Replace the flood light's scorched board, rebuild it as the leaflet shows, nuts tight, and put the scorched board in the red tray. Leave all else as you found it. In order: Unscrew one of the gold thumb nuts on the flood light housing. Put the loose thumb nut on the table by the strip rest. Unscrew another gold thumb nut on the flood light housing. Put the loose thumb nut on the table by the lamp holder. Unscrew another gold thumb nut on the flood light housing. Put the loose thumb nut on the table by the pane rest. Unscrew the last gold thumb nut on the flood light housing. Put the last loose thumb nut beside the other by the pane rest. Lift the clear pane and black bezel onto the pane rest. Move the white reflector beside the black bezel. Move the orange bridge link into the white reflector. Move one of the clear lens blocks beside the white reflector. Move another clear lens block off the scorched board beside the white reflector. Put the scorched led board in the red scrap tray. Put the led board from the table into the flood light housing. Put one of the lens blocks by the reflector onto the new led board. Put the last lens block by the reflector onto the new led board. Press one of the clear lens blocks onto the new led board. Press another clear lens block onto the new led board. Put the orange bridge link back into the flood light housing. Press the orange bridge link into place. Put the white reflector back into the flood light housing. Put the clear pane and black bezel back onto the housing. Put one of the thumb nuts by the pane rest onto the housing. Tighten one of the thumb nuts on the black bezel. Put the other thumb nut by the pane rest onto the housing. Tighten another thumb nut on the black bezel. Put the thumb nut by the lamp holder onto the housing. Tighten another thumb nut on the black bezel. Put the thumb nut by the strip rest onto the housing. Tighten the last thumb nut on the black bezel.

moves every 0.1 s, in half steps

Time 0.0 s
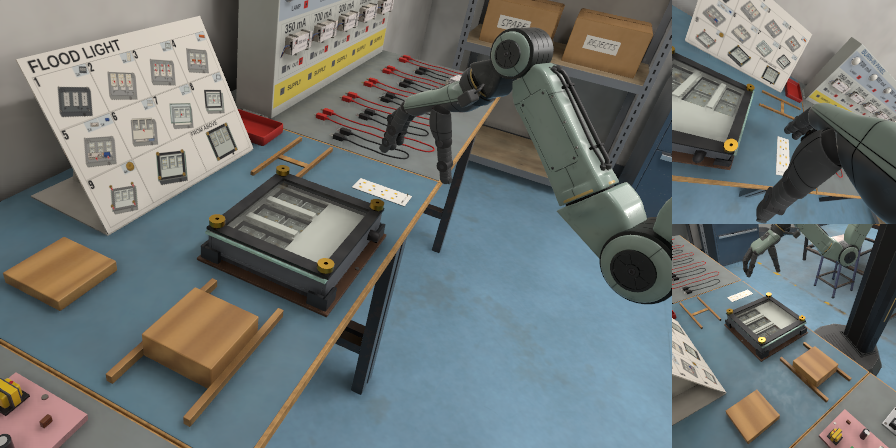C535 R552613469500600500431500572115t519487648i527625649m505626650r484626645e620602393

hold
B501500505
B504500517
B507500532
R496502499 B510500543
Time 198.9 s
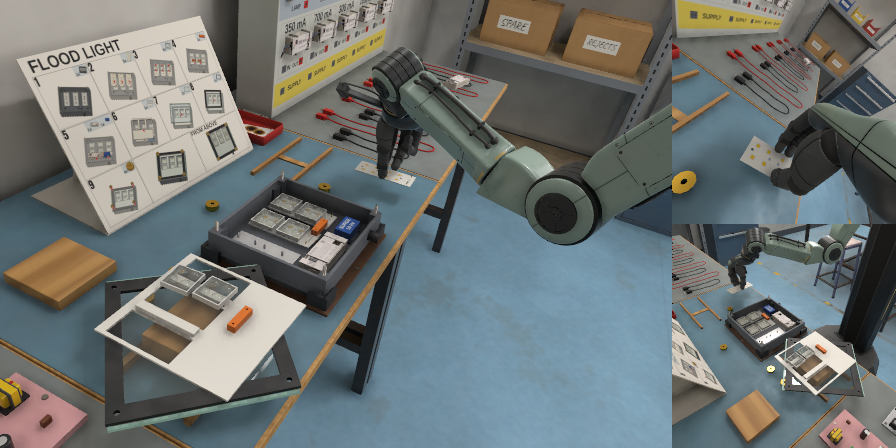C535 R545633498499600500543501590028t518531649i530575650m508580650r487552568e595593408

hold
hold
R498472499
R494448491
R475444469
R455458446498502501500
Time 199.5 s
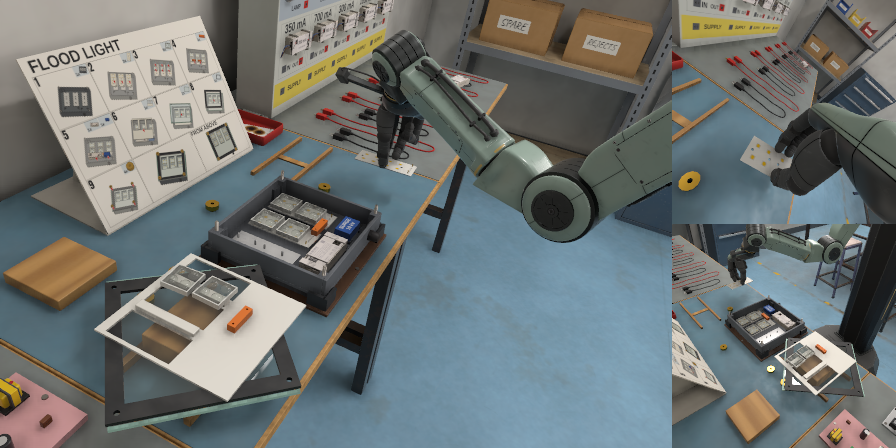C535 R542625495499600500544501590028t518531649i530575650m508580650r487552568e593592408

R443476432
R439494425
R437502424498502499500
R437500424496502501500
R437498426
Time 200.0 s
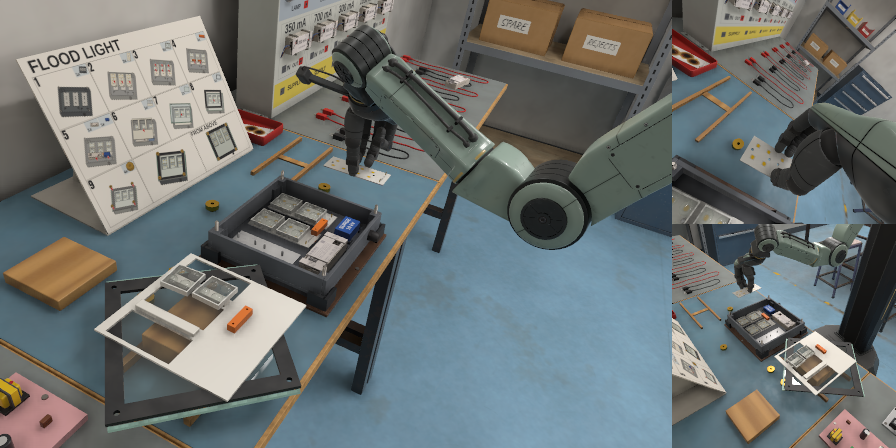C535 R526622475499600498545502589028t518531649i530575650m508580650r487552568e585591402

R439500425
R438500423498502501500
R438500423
R437498426496502501500
R437500426
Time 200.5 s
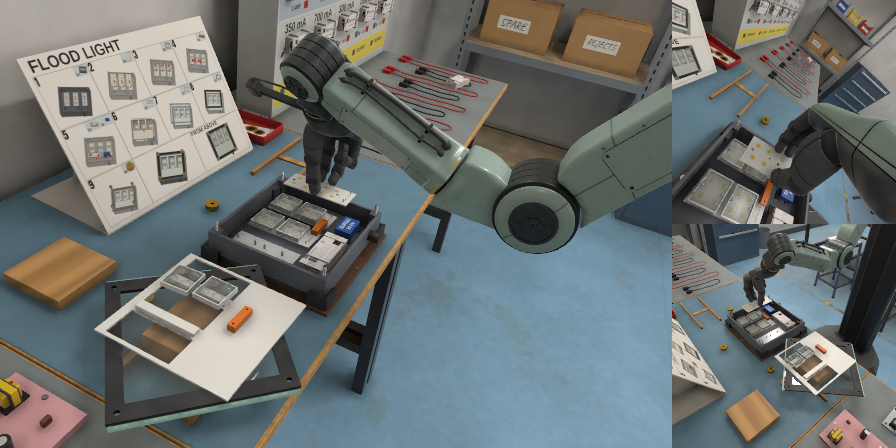C535 R508622454498600497547503588028t518531649i530575650m508580650r487552568e575587395

R439500425
R439500425499502502500
R439506427
R445518434
R466532457498500501500
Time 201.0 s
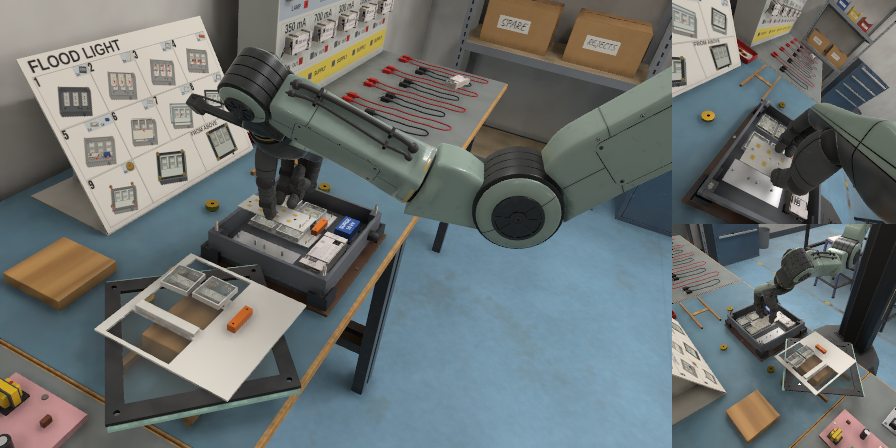C535 R492624434498600497548504588028t518531649i530575650m508580650r487552568e565581388

R485540481
R497528495
R500508500
hold
hold
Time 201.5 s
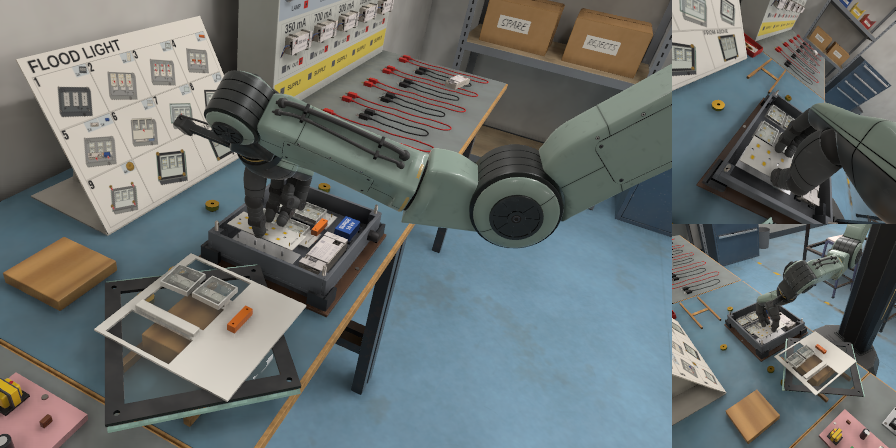C535 R490630432497600496548505588028t518531649i530575650m508580650r487552568e564580387

R500516500
R498530499
R499530498
R499520498
R499514498
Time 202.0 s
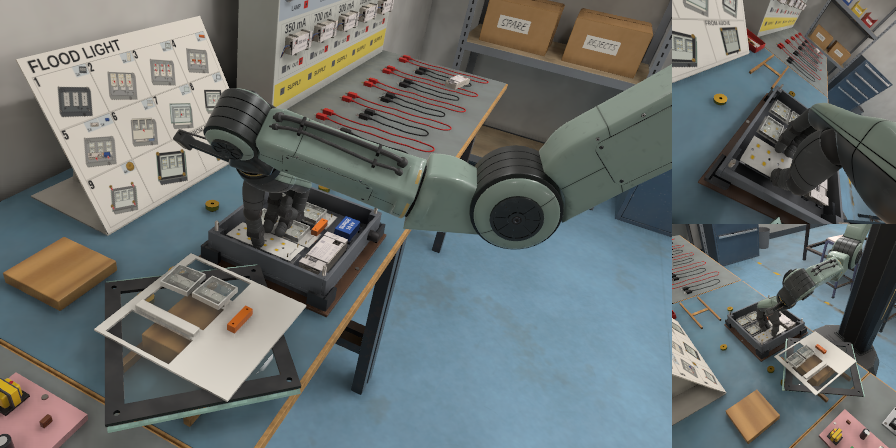C535 R489635431497600496548505588028t518531649i530575650m508580650r487552568e564581387

R500508500
R500504500
hold
hold
hold
R500502500t502511498i500495499r500499500
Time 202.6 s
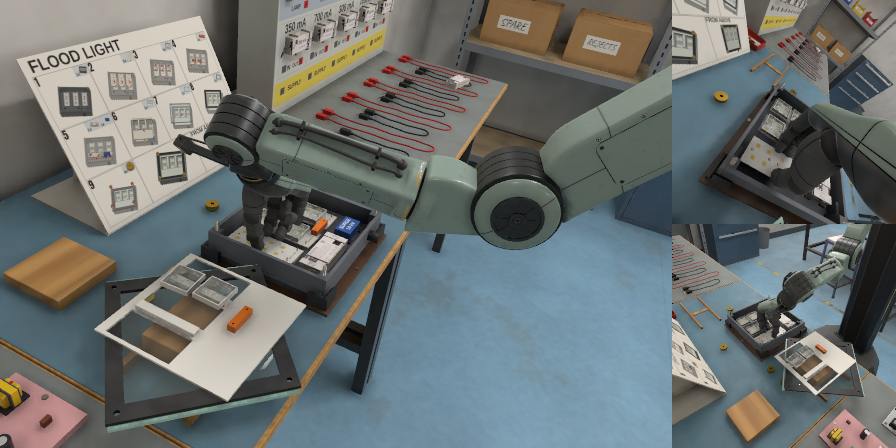C535 R489637431497600496548505588028t518531649i530575650m508580650r487552568e564581386

R500504500t502506499i500500499m500499499r500498505
R500504500t502500500i500506500m500503500r500497509
R500504500t501498500i500508500m500504500r500500508
R501502502t501497500i500507500r500499506
R501500504m500504500r500499504
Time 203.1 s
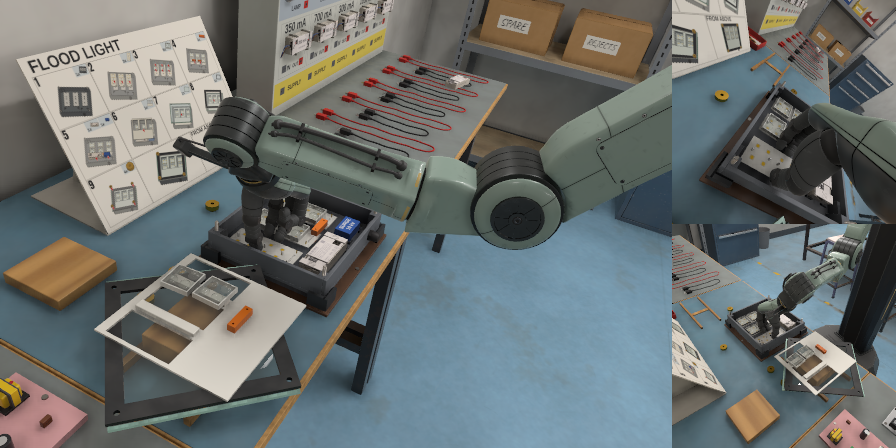C535 R489638431497600496548505588033t519529649i531583650m508581650r487550577e564581386

R503488503m500504500
R502472501m500505500
R501450502m500501500
R501436504m500499500
R501440504
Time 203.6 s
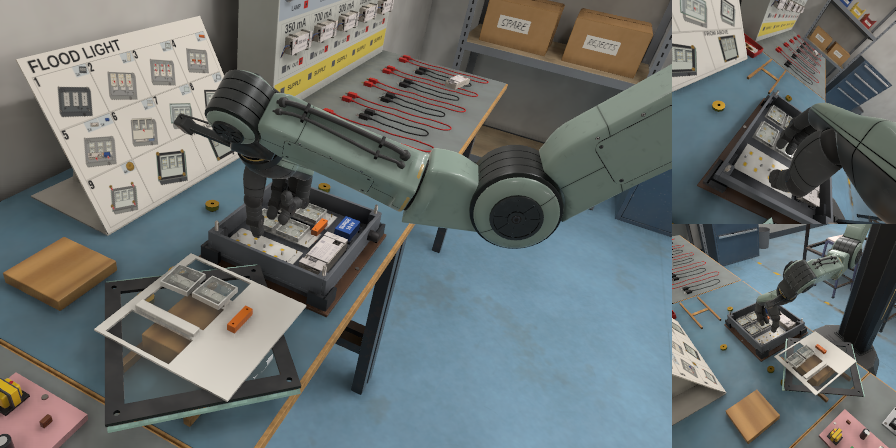C535 R490628432497600496548505588037t519528649i531584650m508585650r487548580e564580387

R501454502
R501474502
hold
hold
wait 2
Rt500496501i499506502m499495498
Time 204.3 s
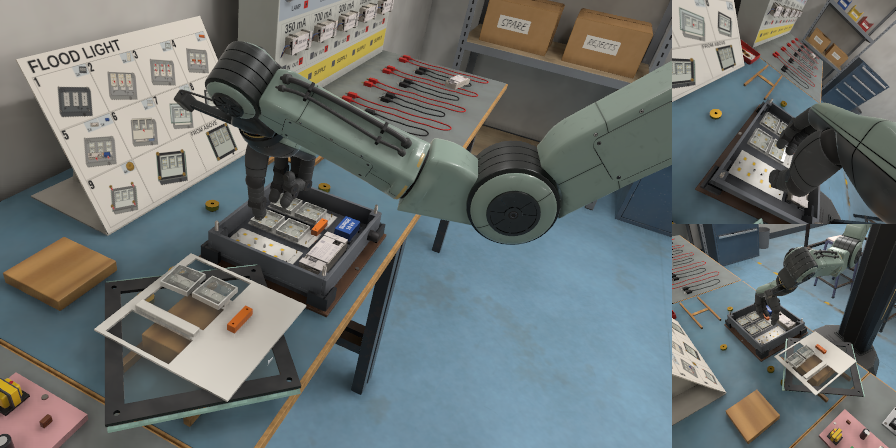C535 R490621432497600496548505588036t519528649i531584650m508584649r487548580e563579387

Rt500483502i497520503m498481484
Rt500470501i493532501m499470462
Rt501467498i494529497m500478456
Rt500476496i493519495m501491466
Rt500488497m501498479
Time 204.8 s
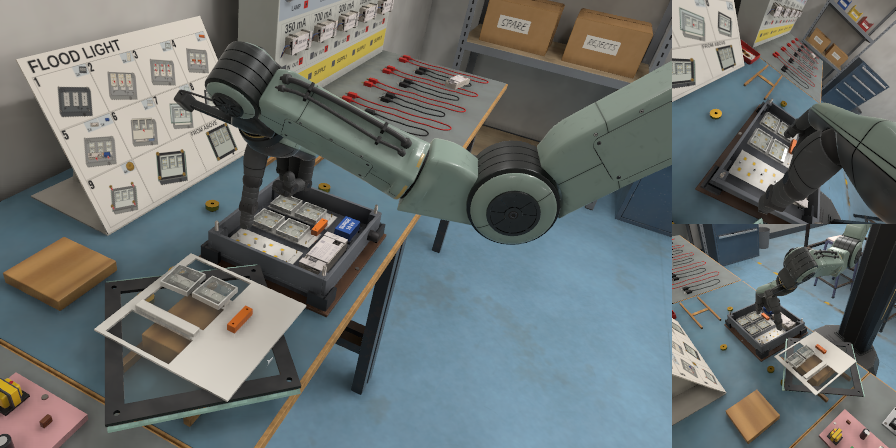C535 R490621432497600496548505588075t520492649i523618651m507553601r487548580e563579387

Rt500495499
Ri499506498m500500495
Rm500500498
hold
R499500498500498500500t500502500i500498500
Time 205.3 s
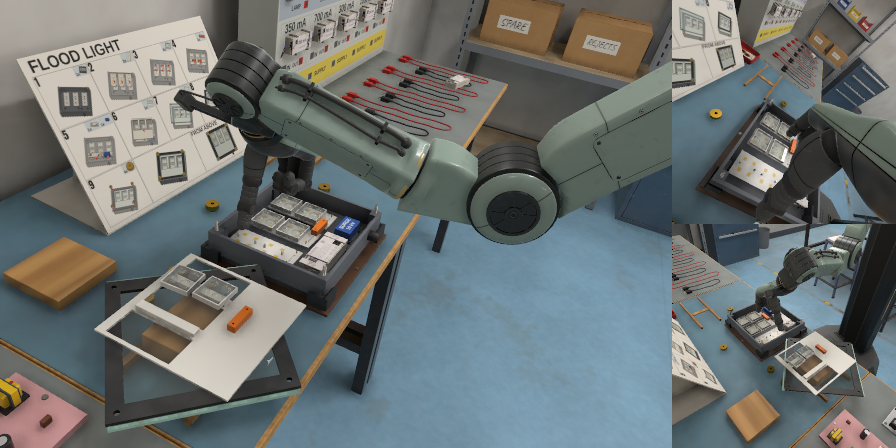C535 R490621432497600496548505588082t520487647i520622649m508552590r487548580e563579387

R494500491500480500500t500505501i500494500
R488500487500460500500t500508501i500492500
R487500483502450499500t500509501i500492499
R487500481502446501500t499510500i499491499
R487502481502444501500t499510500i499490500
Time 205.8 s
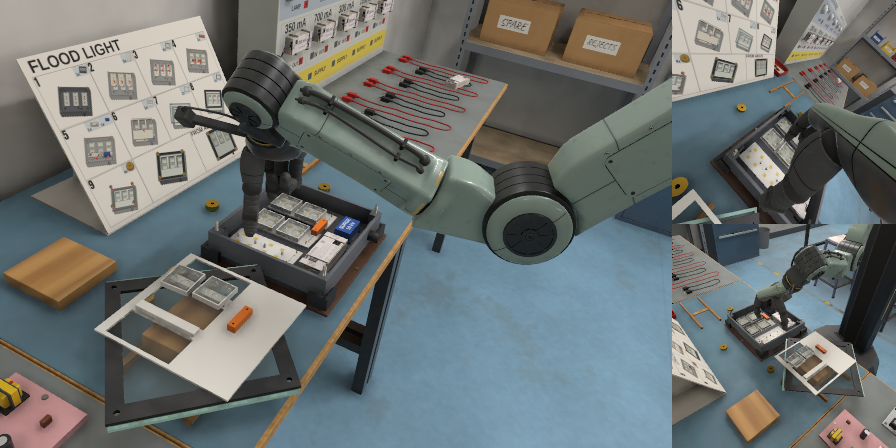C535 R487621429499600496519504598065t520497649i520610650m508552590r487548580e569585384

R487502481501444502500t500511500i500490500
R487500481501446502500t500511500i500490500
R487500481501446502500t500511500i500490500
R487500481501446502500t500510500i500495500
R487502481501446504500t500510500i500495500
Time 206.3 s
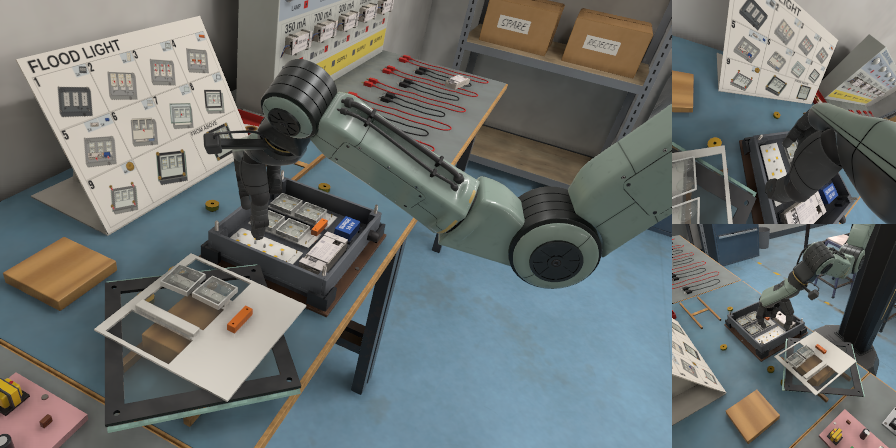C535 R483622423501600497462503592038t519516649i519594650m508552589r487548580e578591383

R485502481501446504500t500502500i500496500
R485502481501446502500t501515498i502481497m500500497r500500497
R487500481501444502500t500501500i500499500m500501500r500500499
R487500481501444502500t500503500i500499500m500500501
R485500483499446502500t500496501i499508502m500500502r500500502
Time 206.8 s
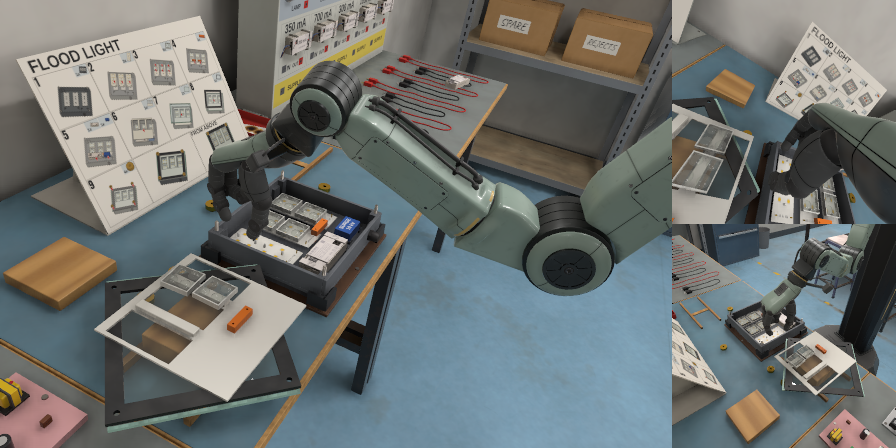C535 R479622418500600499420501560026t519525648i520586649m508553589r487548578e584594384

R485502481499446502500
R487502481499446502500
R487502481499446502500t500499500
R485500483499444502500
R485500483499444502500
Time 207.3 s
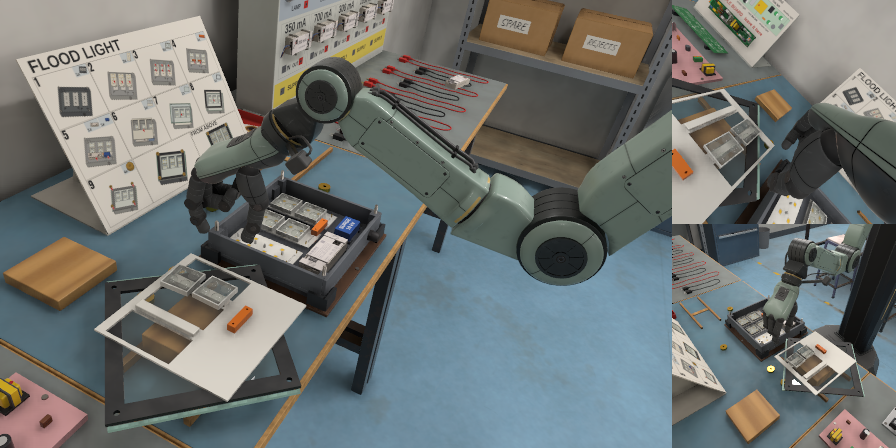C535 R475622413499600499401499517029t519523649i520590651m508552590r487548580e583593388

R487502483498446501500
R487502481498446501500
R485500481498444501500
R485500481498444501500
R485500481498446501500
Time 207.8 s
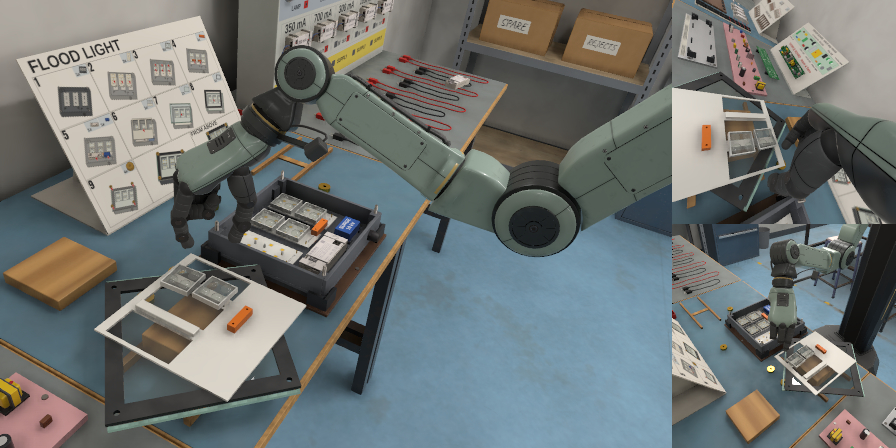C535 R471622407499600499409498459029t519523649i520590651m508552590r487548580e575587394

R487500483498446501500
R487500483498444501500
R487500481498446501500
R487500483500452500500
R488498487501460502500
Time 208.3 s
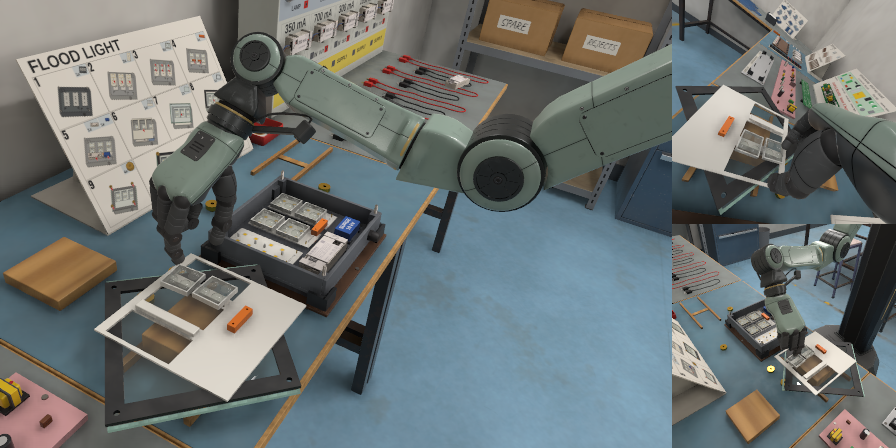C535 R467623402499600498440498420029t519523649i520590651m508552590r487548580e561575400

R494498493498478501500
hold
R502500499500500500500
hold
Rt500510500i506511500
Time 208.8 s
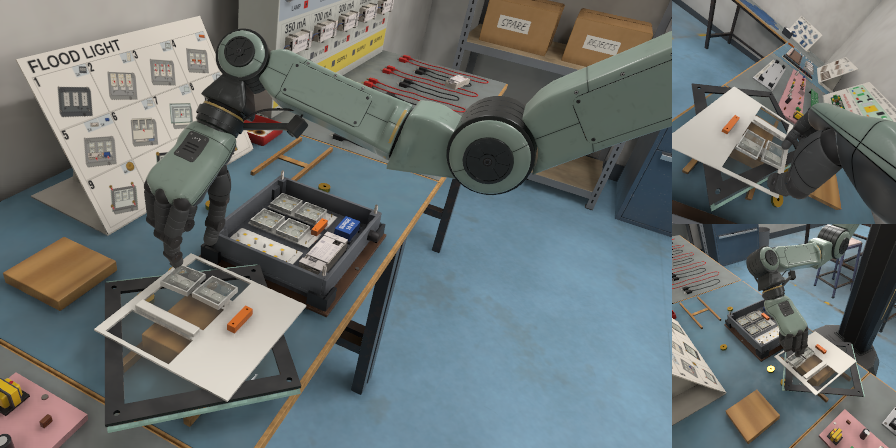C535 R466622401499600498448497414029t519523649i520590651m508552590r487548580e558571400

Rt500522500i507519501
Rt500522500i506519500
Rt501516499i503515499
Ri501509499
hold
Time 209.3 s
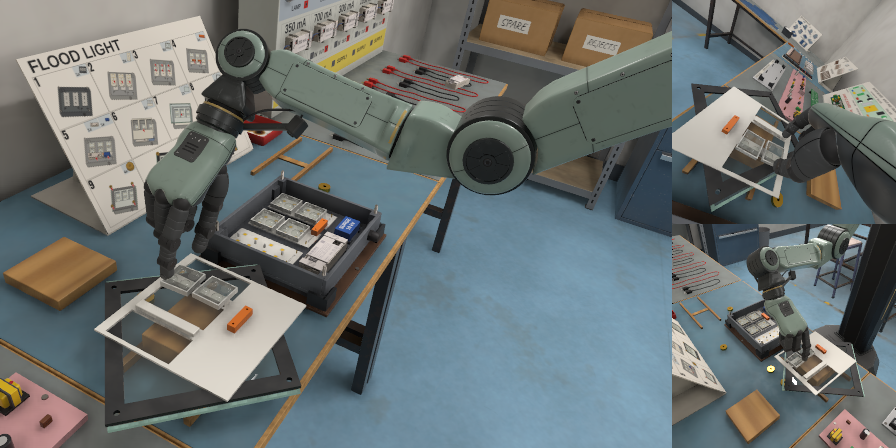C535 R466622401499600498448497414017t520548648i527615650m508552590r487548580e558571400

hold
hold
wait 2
R499514502500492500500t500501500
R497528503502488499500
R499530502502492499500
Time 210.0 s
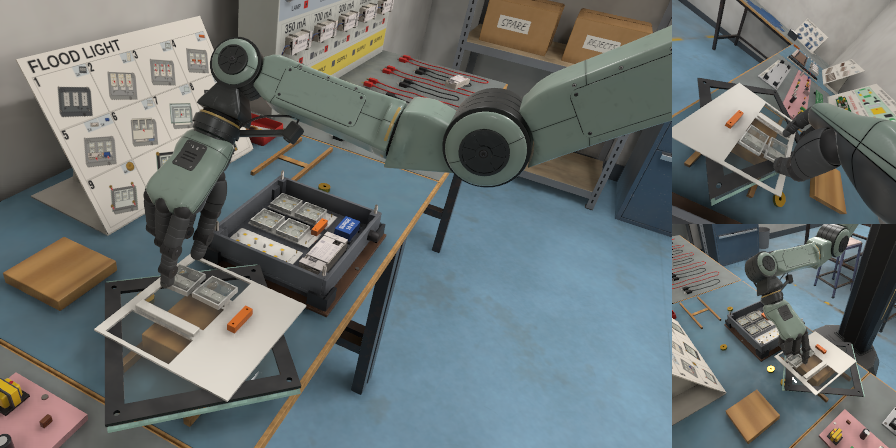C535 R466626402499600498453498412016t520549648i527617650m508552590r487548580e557569401

R501524502
R501520502
R500516500
R500510500
hold
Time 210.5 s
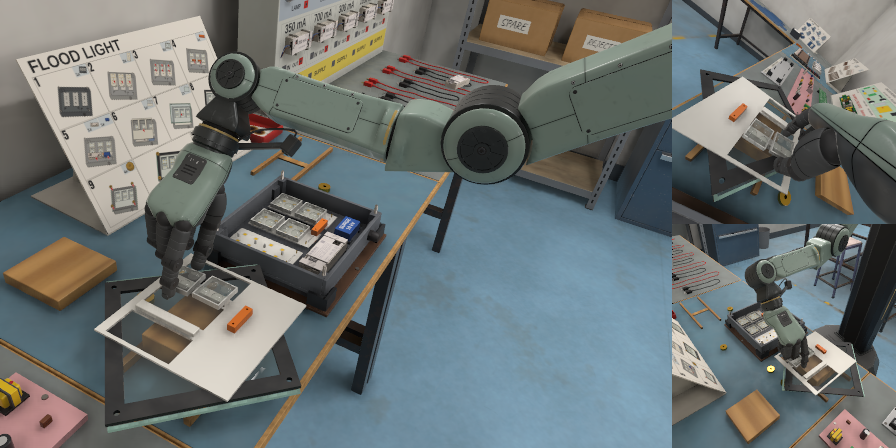C535 R466631402499600498454498411016t520549648i527617650m508552590r487548580e556568401

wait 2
Rt500504498i500494501
Ri500493501
Rt501504498i500494501
Rt501504498i500494500
Rt501505498i500492501
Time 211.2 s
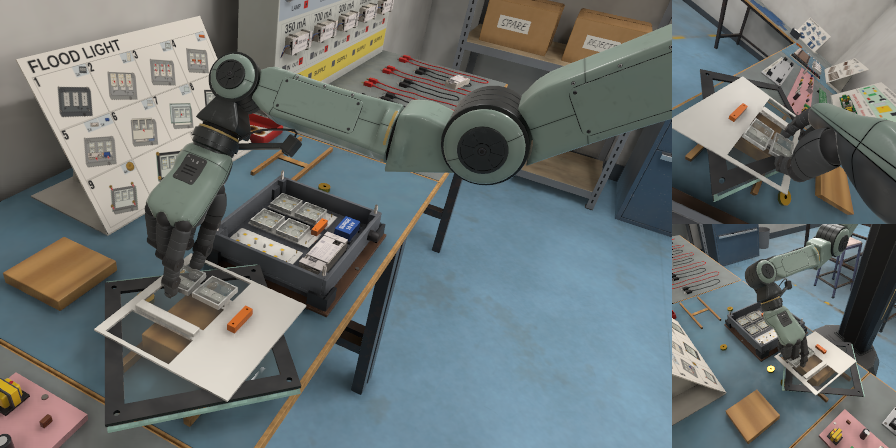C535 R466631402499600498453498412010t521552647i528611651m508552590r487548580e556568401

Rt502507497
Rt502509497
Rt503511496
Rt502513496
hold
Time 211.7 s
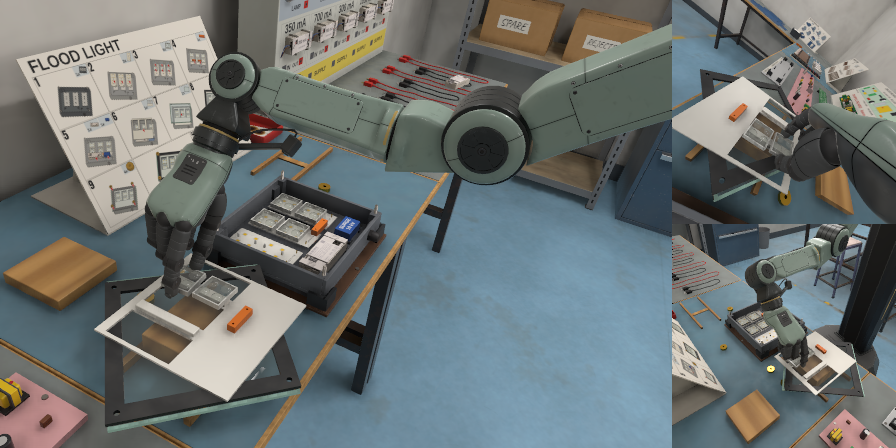C535 R466631402499600498453498412008t522555646i528612651m508552590r487548580e556568401

hold
hold
R500482500
R501466504
R511464528
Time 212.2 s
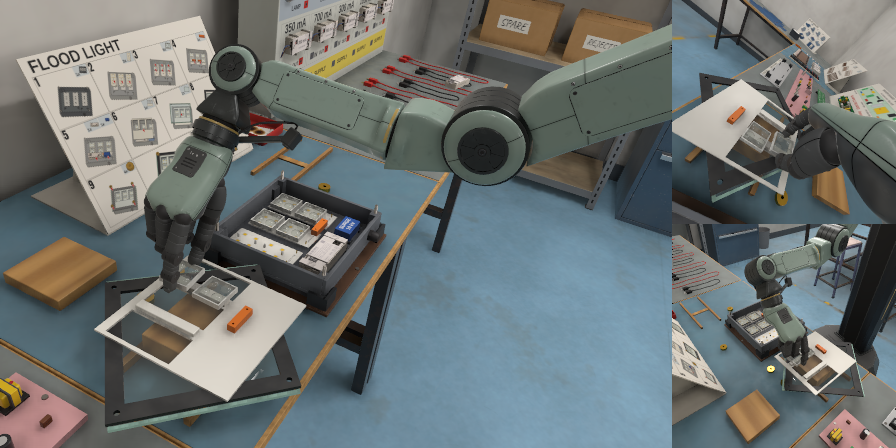C535 R466627402499600499453498412008t521556646i528614651m508552590r487548580e556569401

R527468555500502500500
R537480577498504501500
R539494587498504499500
R541500593499504498500
R541502593502504499500
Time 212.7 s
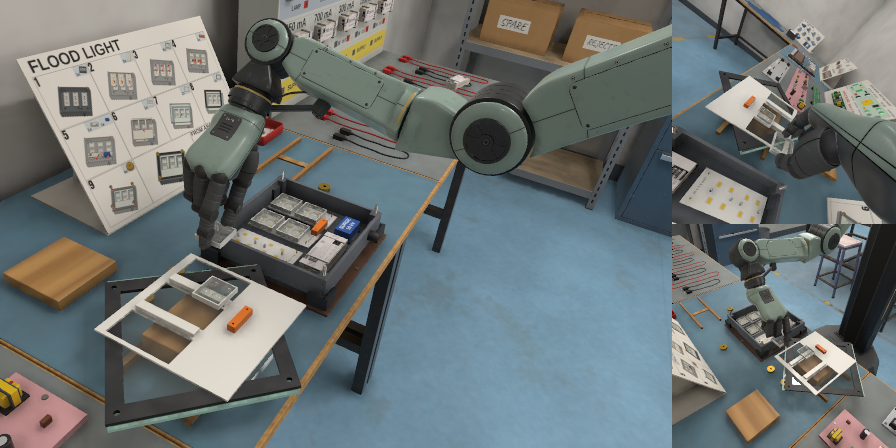C535 R475623422499600498451497413008t521556646i528614651m508552590r487548580e562570411

R540506591502504499500
R539512585500504500500
R527528557
R513540527
R502528508501500498500
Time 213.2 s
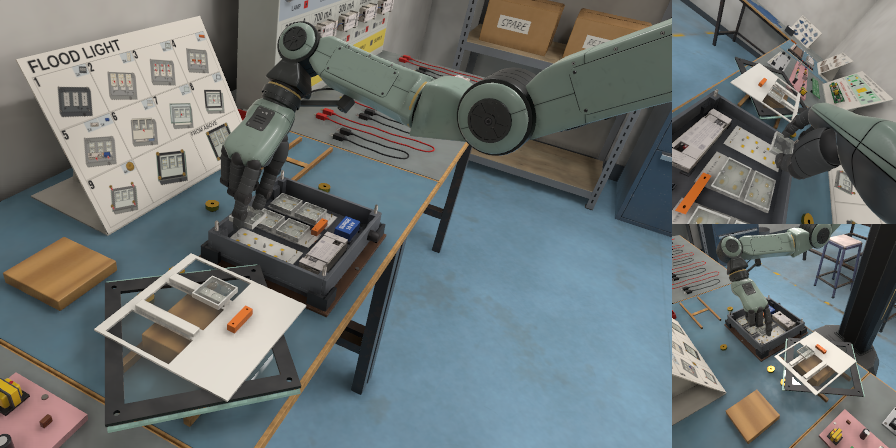C535 R484629440498600497449497414008t521556646i528614651m508552590r487548580e565567420

hold
hold
hold
R502516499499502502500
R501532498497504503500
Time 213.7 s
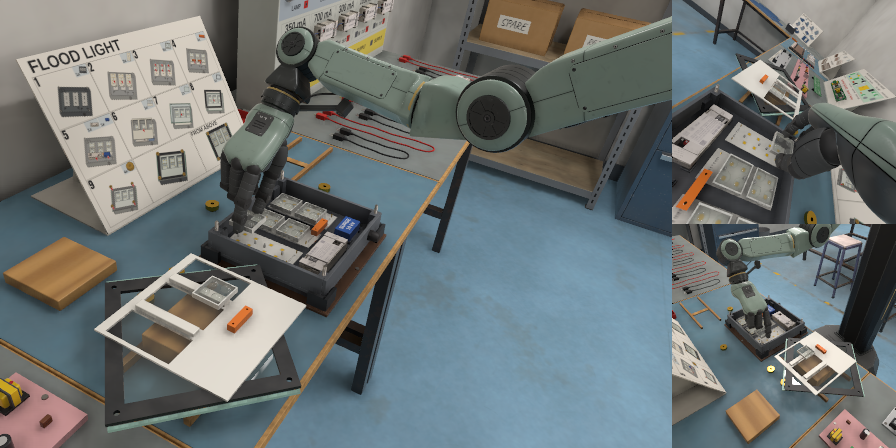C535 R484631441498600498448497415008t521556646i528614651m508552590r487548580e565567420

R499532498
R500522500
R500516500
R500512500
hold
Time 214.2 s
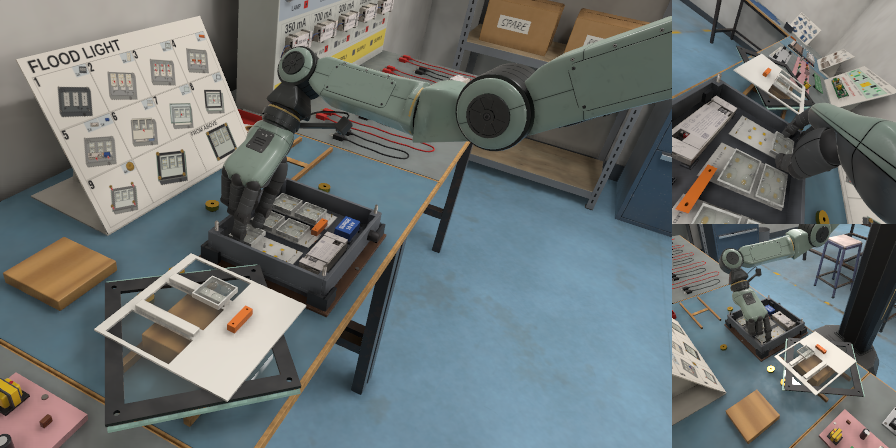C535 R484638440498600497447496415008t521556646i528614651m508552590r487548580e565566421

hold
hold
Rt498488504i500501500
R500500500498500501500t498483505
Rt498481505i500500501
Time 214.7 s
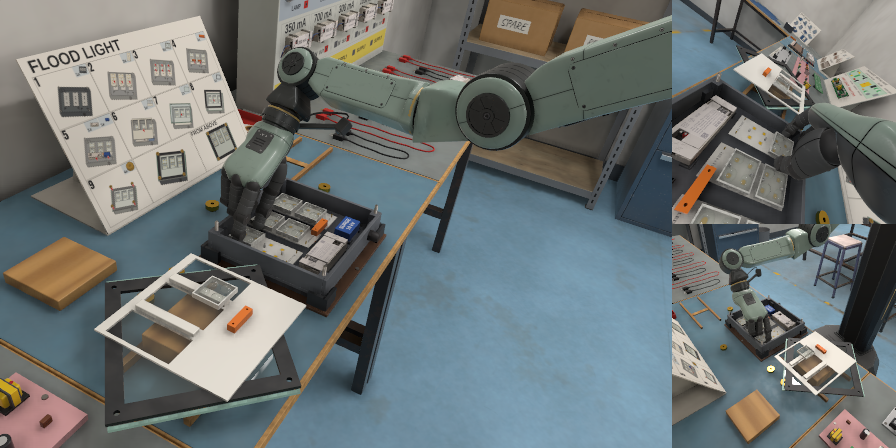C535 R484638440497600496447495415015t520550649i528614651m508552590r487548580e565566421

Rt499488502i500501500
R503502503t499491502i500502500
Rt498493500
Rt498495500i500504499
Rt498495500
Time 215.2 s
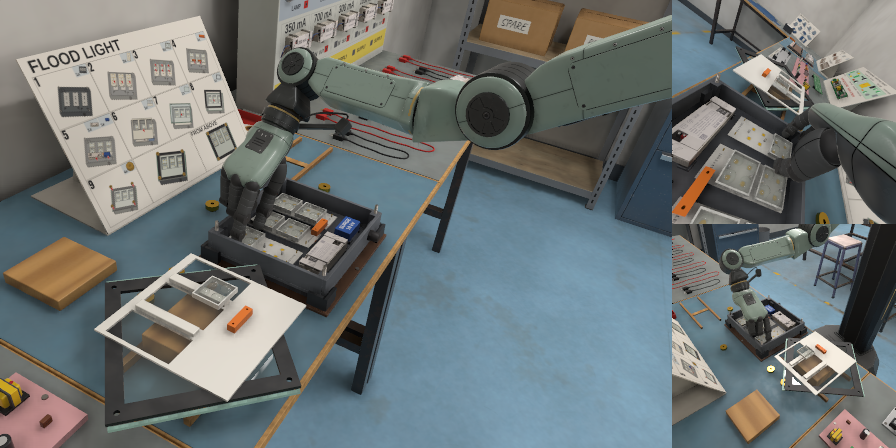C535 R484637440497600496447495415017t520548648i528616651m508552590r487548580e565566421

Rt499500500i500503499
Rt500502500i500503499
Rt501504500
Rt501504500
Rt501500501i501499500
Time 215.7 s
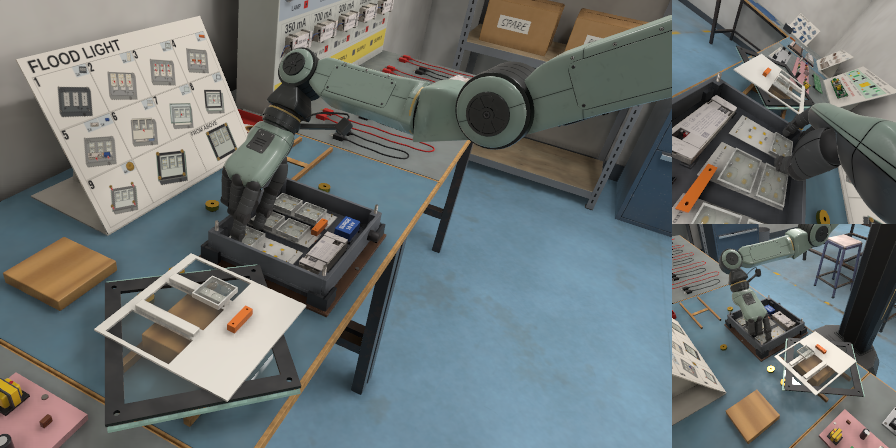C535 R484638441497600496447495415015t521552648i528619650m508552590r487548580e565566421

R500500500t500497501i500497501
R501498502t500498501
R501494504t500501499i499500500
R501488502t500503497
R501468498
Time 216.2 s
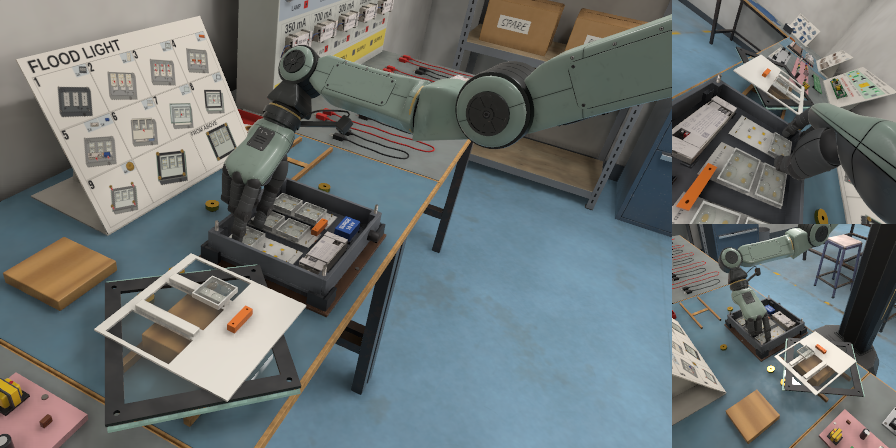C535 R484636441497600496447495415013t521553647i528617651m508552590r487548580e565566421

R499446490t500502499
R495438466
R491444440t500501500
R489468418501498498500
R486490407
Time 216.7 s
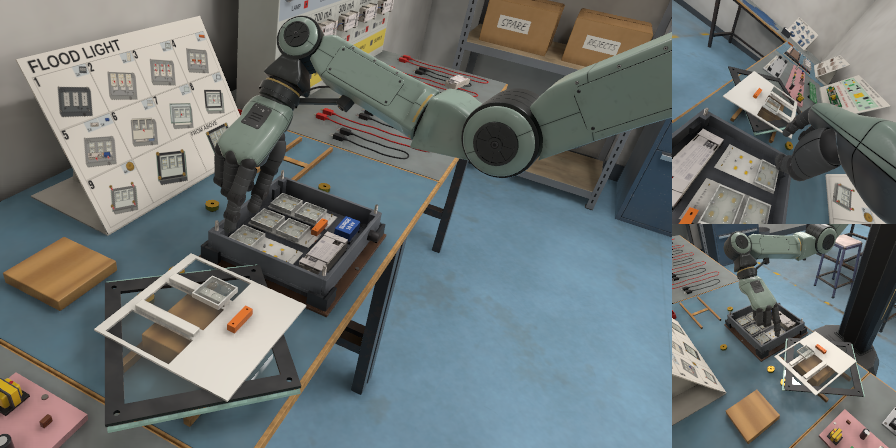C535 R482623429497600497447496415011t521555646i528618650m508552590r487548580e567574413

R486500400
R487498402500498500500
R487498404
R488500408
R491500426499500498500
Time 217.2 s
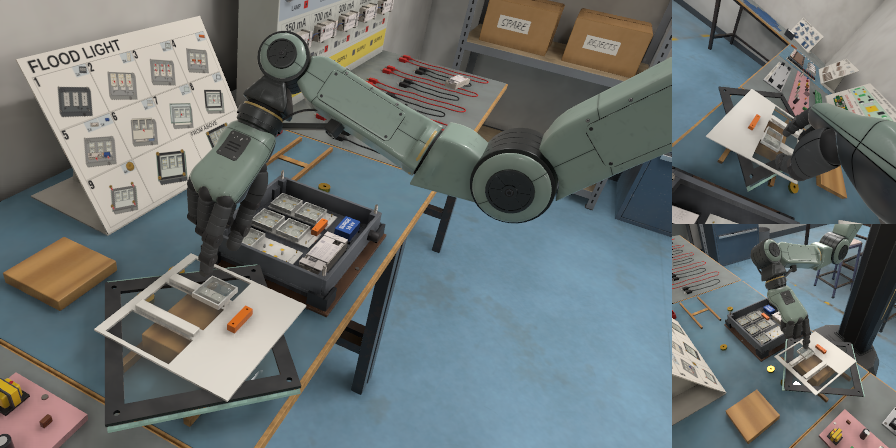C535 R479622405498600498448497415010t521556646i528618650m508552590r487548580e569581399

R493500448
R495500472
hold
hold
hold
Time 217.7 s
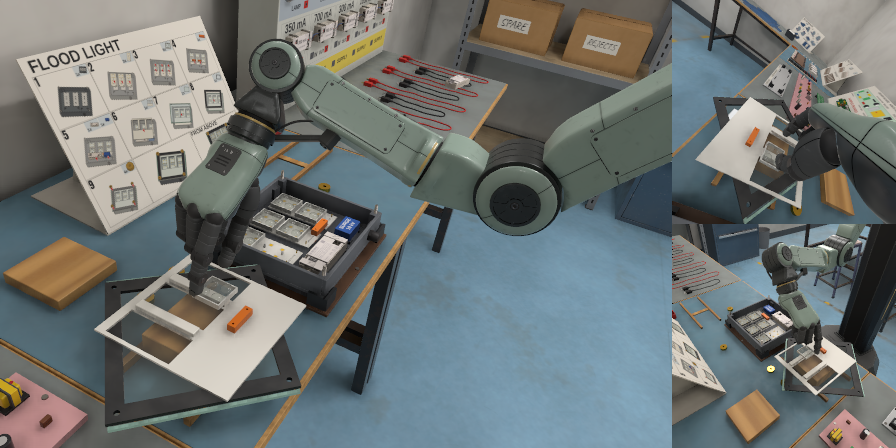C535 R478623396499600498448497415010t521556646i528618650m508552590r487548580e569582396

Rt499493502i500499499
hold
Rt499495502
hold
hold
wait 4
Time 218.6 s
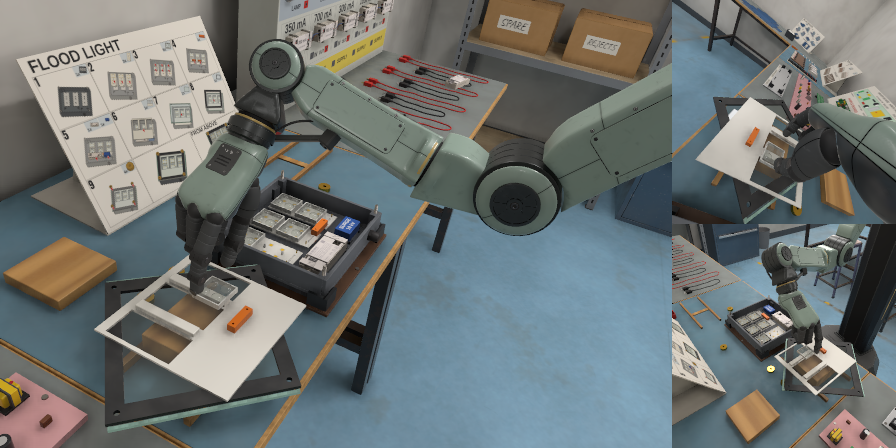C535 R478623396499600498448497415016t520549648i528617650m508552590r487548580e569582396

R503514503502502499500t500501500
R506528507504504499500
R505530505
R502524501
R500520500
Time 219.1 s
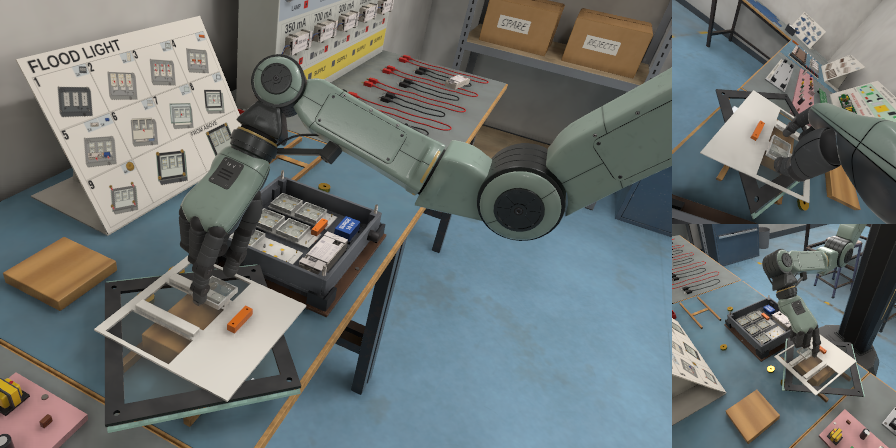C535 R478628397499600499447499415016t520550648i528617649m508552590r487548580e570583395

R500518500
hold
R500502500
hold
hold
Rt501504498i500492501
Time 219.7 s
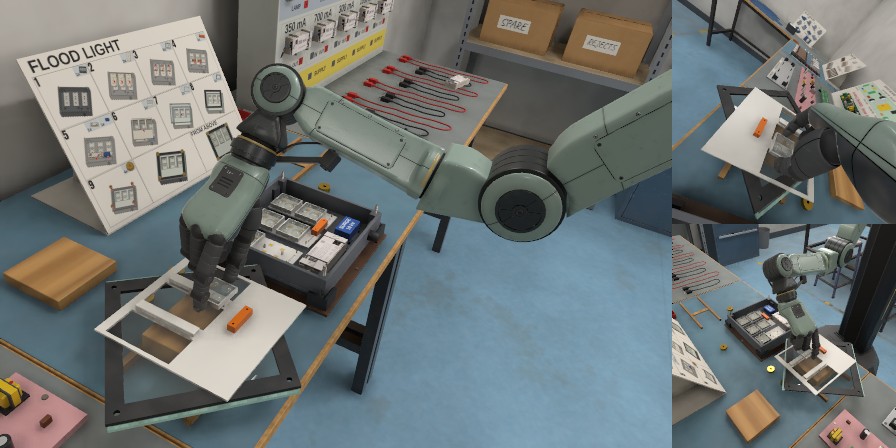C535 R478631397499600499447499415015t520550648i528616650m508552590r487548580e571584395

hold
Rt501504498i500492501
Rt501505498i500492501
Rt501507498
Rt501509497
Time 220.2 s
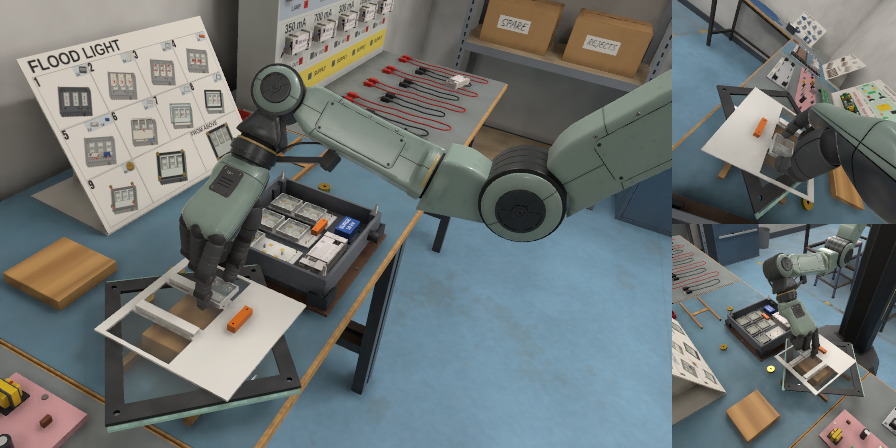C535 R478631397499600499447499415010t521552647i528610650m508552590r487548580e571584395

Rt501510496
Rt502510496
Rt502510496
hold
hold
R500484500
